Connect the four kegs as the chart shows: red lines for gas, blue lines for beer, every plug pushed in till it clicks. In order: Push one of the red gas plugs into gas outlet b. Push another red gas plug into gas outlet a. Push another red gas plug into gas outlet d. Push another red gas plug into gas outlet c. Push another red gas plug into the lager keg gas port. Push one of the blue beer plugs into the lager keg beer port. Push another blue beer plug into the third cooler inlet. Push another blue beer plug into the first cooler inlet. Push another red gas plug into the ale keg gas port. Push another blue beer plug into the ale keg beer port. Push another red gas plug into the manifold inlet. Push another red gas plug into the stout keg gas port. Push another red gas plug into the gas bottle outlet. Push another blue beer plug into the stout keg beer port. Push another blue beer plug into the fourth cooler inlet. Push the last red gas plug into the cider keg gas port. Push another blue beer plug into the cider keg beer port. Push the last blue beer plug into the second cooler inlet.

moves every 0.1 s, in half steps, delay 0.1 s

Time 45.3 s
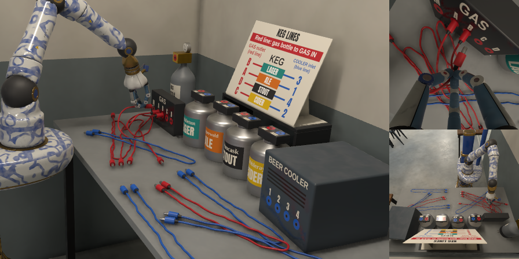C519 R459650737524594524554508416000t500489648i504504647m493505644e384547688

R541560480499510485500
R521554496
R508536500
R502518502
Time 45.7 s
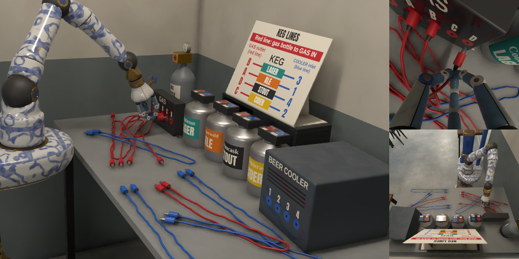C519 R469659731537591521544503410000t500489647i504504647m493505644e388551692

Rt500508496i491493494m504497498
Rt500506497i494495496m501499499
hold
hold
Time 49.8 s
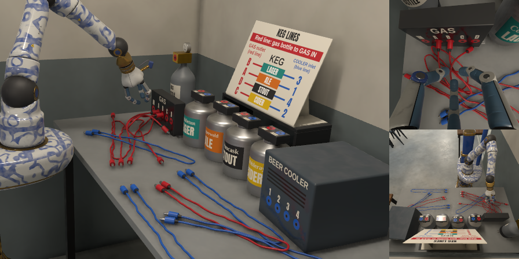C519 R459643737534585539501541409022t500481647i516510646m484509647e378542682

R515514464550550524500e553484448
R515514464551548529500
R519518465553546531500
R523520466556544534500
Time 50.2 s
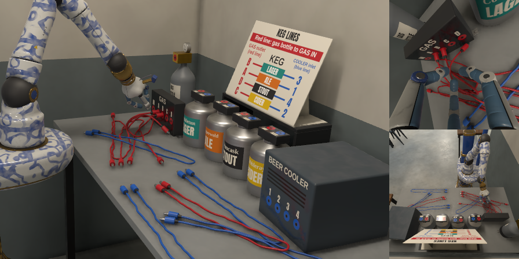C519 R462646730537574556462567436022t500481647i516510646m484509647e389539672

R525528477551538531500
R527536495538528524500
R522538511522516515500
R515528515509506506500
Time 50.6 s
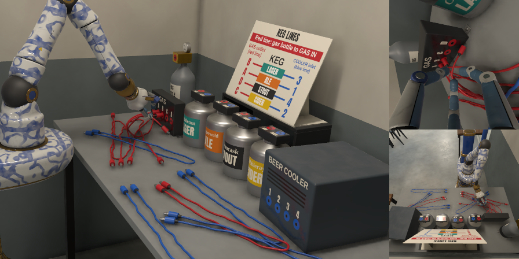C519 R467653727538562568436571471022t500481647i516510646m484509647e398544678

R506516511
hold
hold
hold
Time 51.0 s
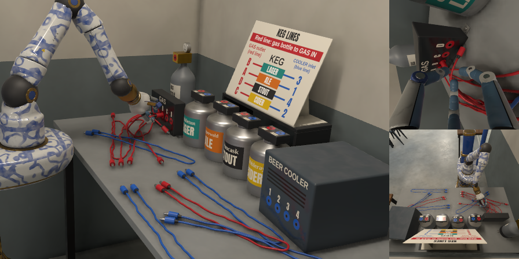C519 R468656729538561569435571473022t500481647i516510646m484509647e401548682

hold
R502502500
R506510509502498502500
R514522519501494504500
R524538533503490507500
R528548542504488509500
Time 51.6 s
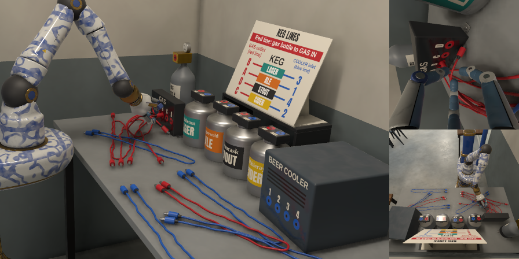C519 R470658731536561570434570472022t500481647i516510646m484509647e404550684

R523546539503490507500
R514538531
R507526524
R505518517
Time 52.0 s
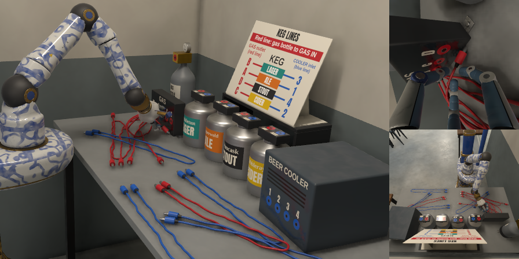C519 R474668739529562573433568469022t500481647i516510646m484509647e412560689

R504512509
R503506505
R502502502
hold
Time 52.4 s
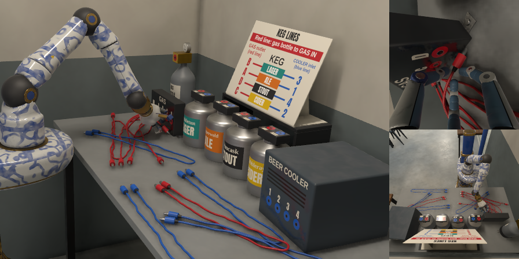C519 R475670742529562573433568469022t500481647i516510646m484509647e413563691

hold
hold
R500500500t500503500i499499500m503499500
Rt500505500i496497500m505497500
Rt500505500
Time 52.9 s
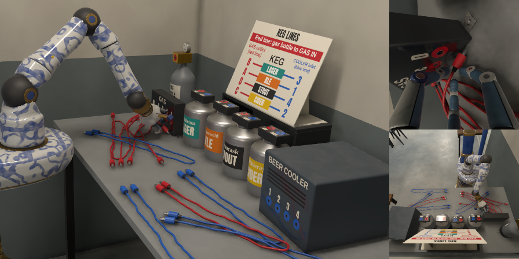C519 R475671742529562573433568469022t500481647i516510646m484509647e413563691

Rt500505500i496497500m505497500
Rt500506500i496496500m505497500
Rt500506500i496496500m505497500
Rt500507499i496496500m506496499
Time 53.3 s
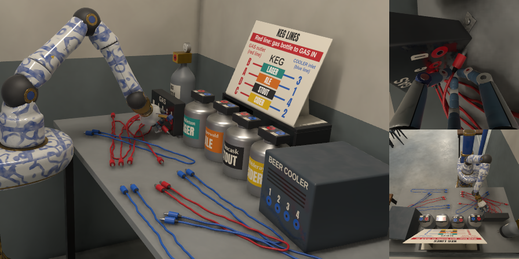C519 R475671742529562573433568469010t500487648i511508647m489507648e413563691

Rt500509498i496496499m507495498
Rt500504498i495496499m504498498
Ri494495499
hold
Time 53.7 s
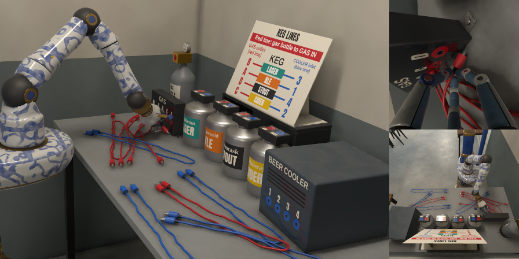C519 R475671742529562573433568469007t500488649i508506648m490507649e413563691

Ri494495499
Rt500506498i496496498m504497498
Rt500510496i493494495m509494495
Rt500513494i488492492m513492493
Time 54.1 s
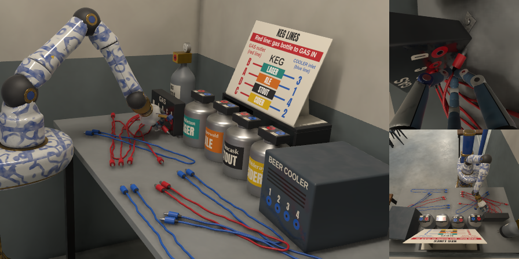C519 R475671742529562573433568469006t500487649i506505649m490506648e413563691

Rt500515493i486490490m515491491
hold
R499496496
R496488489t500512494i489491493m512492493
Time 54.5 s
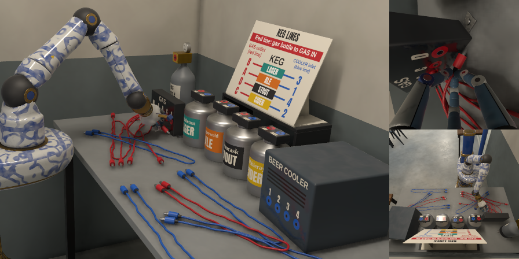C519 R475671742529562573433568469003t500488649i505506648m491505648e413563691

R490474480t500510495i493493495m509494495e486478489
R485464474t500509496i494493496m508495496
R484466476
R489474484t500509496
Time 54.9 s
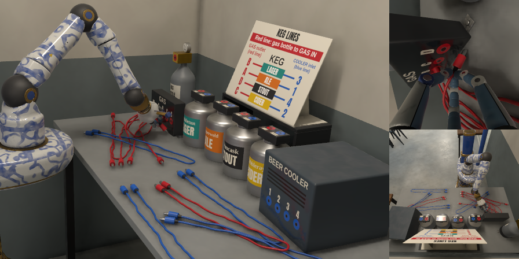C519 R473666738529562573433568469003t500488649i504506647m491505648e410559689

R494486491
hold
hold
hold
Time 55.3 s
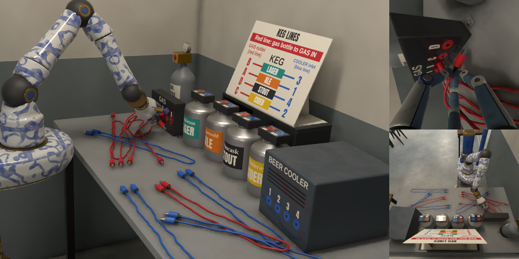C519 R472662736529562573433568469004t500488649i504506648m491506648e409555686

R498486500
R495470497498498498500
R482462488485488483500
R469464482468478465500
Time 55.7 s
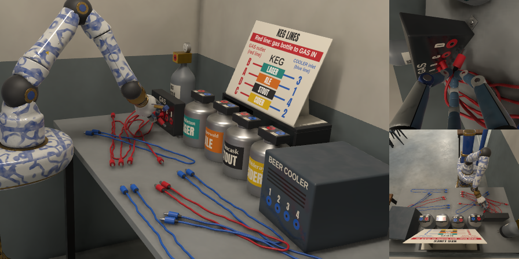C519 R471659735529562573435569467004t500488649i504506648m491506648e407553685

R464474478455466452500
R466484479446456446500t500510495i493492495m510494495
R472488478440450445500t500511495i492492494m511493494e431476496
R476490479439450447500t500512494i491491493m512493493e437480498
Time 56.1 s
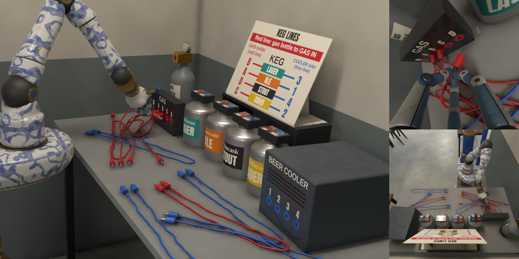C519 R464654731535573559474568432003t500488649i504506647m492505648e394545681

R493488484436446452500t500513493i490491492m513493492e458486494
R514490491435444456500t500514493i489490492m514492492
R532500502435444460500
R534516511437446467500
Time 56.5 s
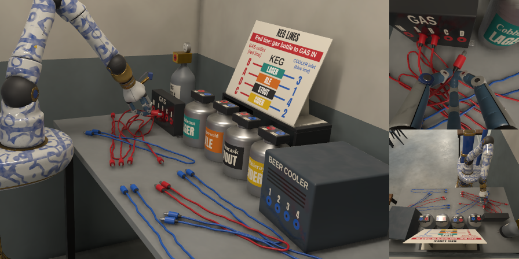C519 R464652727542582539525531408002t500488648i503506647m492504647e385542680

R530538514454460476500
R520552510472476486500
R513546505487490495500
R505532503
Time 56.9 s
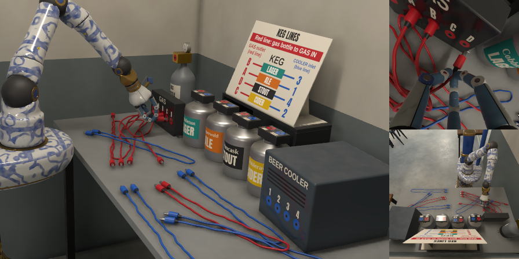C519 R470660729546585525550498413002t500488648i503506647m492504647e386550691

R500516502t500512494i491491493m512494493
R502504498t500510496i495493496m508496496
Rt500509496m507496496
hold
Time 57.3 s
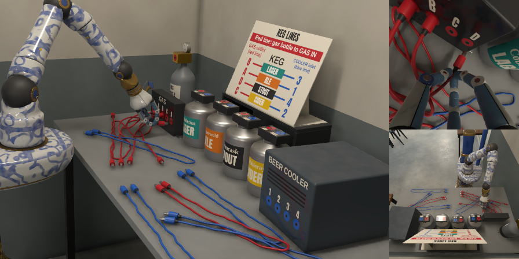C519 R471663729546585524550498414003t500488649i503506647m492504647e388552693

Ri496493496
hold
R499514496500498500500e530494482
R499522496503496496500e584478439
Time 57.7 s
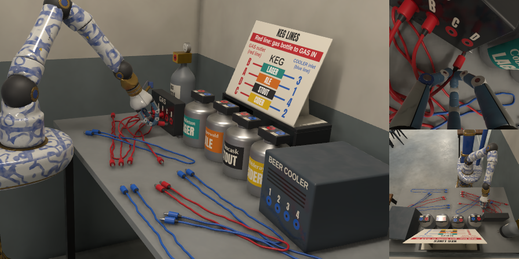C519 R471663729546585524550498414003t500488649i503506647m492505647e389552693

R504502501504494491500i495493496m508496496e606470401
R507482506507490483500
R507484507512488480500t500511495i493493495m509495495
R508492512513488484500i493494495
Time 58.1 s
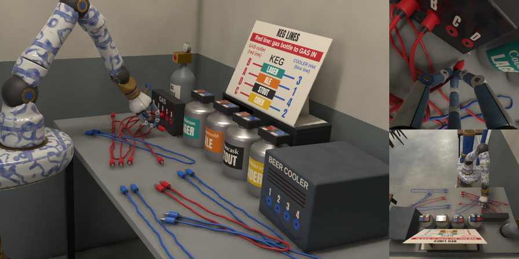C519 R471665729550582528553496416002t500488649i504504647m493505647e406548677

R506496509508492491500
hold
Rt500509496i495495497m507496497
hold
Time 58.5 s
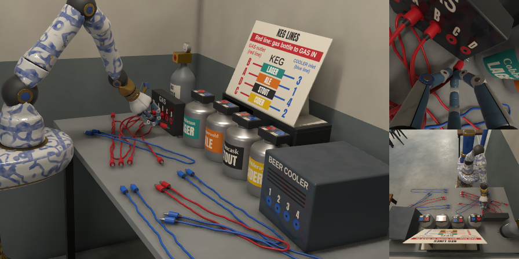C519 R473664731555576535558496419001t500488649i504504647m493505647e413548671

hold
R501502494500508502500
R503502484499520504500
R507502477499540506500
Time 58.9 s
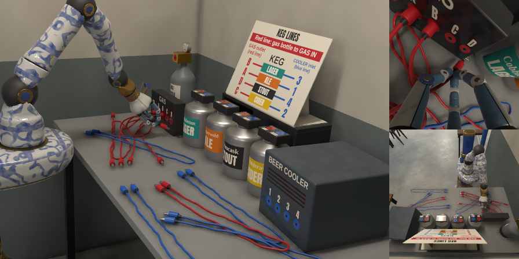C519 R473664730555577533555497416002t500488649i504504647m493505647e413548671

R509502473496558507500
R509504473497572505500t500510495i494495496m508495495e474514550
R508510471498578502500i493494495m509494495e500526541
R507520465497582495500t500511495
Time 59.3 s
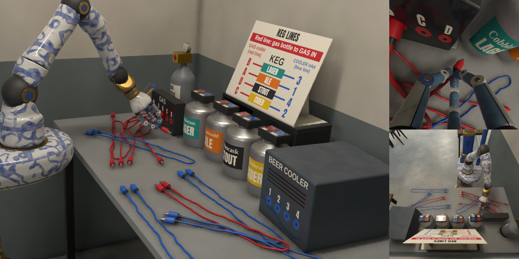C519 R475665724561579507515498401001t500488649i504504647m493505647e407549679

R507530467498576491500
R506538473497548493500i492494495
R507542477t500512494i491493494m511493494
R505534487498504498500t500513493i490493493m512493493
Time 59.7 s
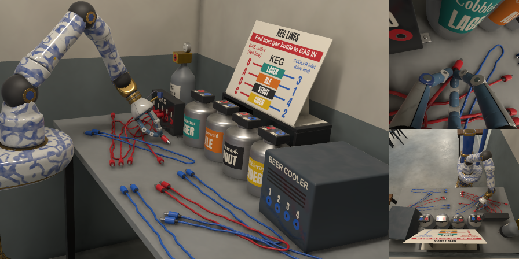C519 R477670717561577480473497404001t500488649i504504647m493505647e410558688

R501524496t500512494i490493494m511493494
R500514498500500500500t500510495i492495495m508495495
hold
hold
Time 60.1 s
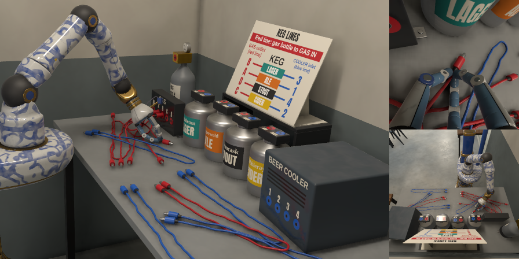C519 R477676715562576479471497404001t500488649i504503646m493505647e411561691

Rt500511495
hold
R500500500t500508496i495497497m506496496
Rt500498497i505502499m497501498
Rt500488498i516509500m487507499
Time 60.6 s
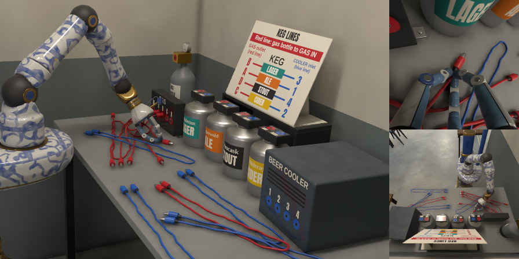C519 R477676715562576479471497404002t500488649i504503646m492505647e411561691

Rt500485499i519511501m484509500
Rt500485500i518511501m486508501
Rt500493499m488506501
Rt500498499i504502500m488505502
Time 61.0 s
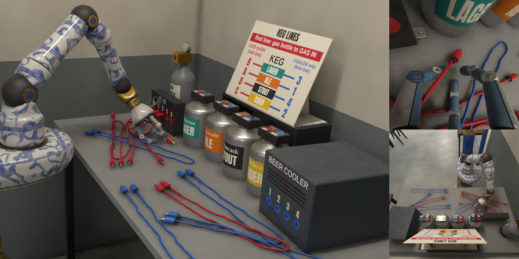C519 R477675716562576479471497404031t500473647i521512647m484511645e411561690

Rt500501500m487505503
R500498500i499499500m487505503
R500492500m486506504
R500476500m486506504
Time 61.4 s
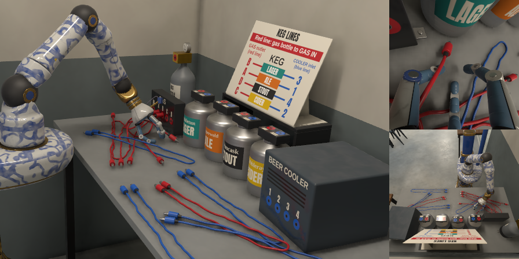C519 R477675716561576479471497404038t500472647i525514646m481512644e411561690

R500460498m488504503
R500446498m497500501
R498436500m505497499
R500438500m508497499
